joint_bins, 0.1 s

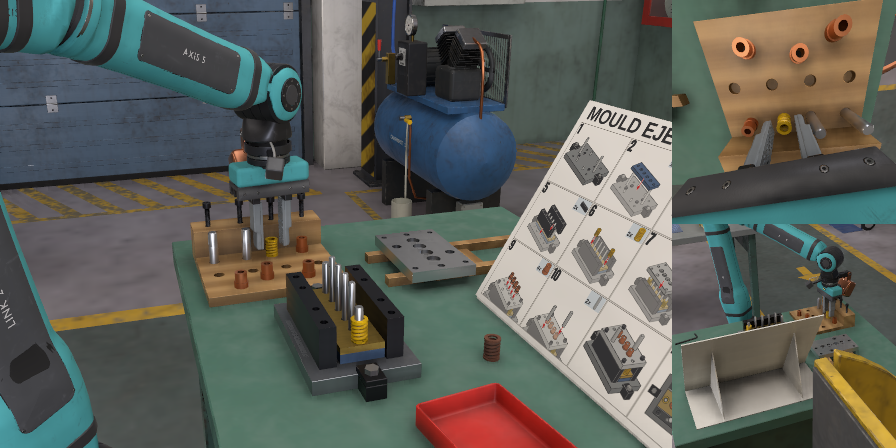R joints -43 -17 128 0 69 -55, 355 274 39, 0 0 -100, -99 -15 0, 30. Camera 171 -744 431, 26 91 -34, 96 -27 -1

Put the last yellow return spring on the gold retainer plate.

127 128 128 127 127 129 0
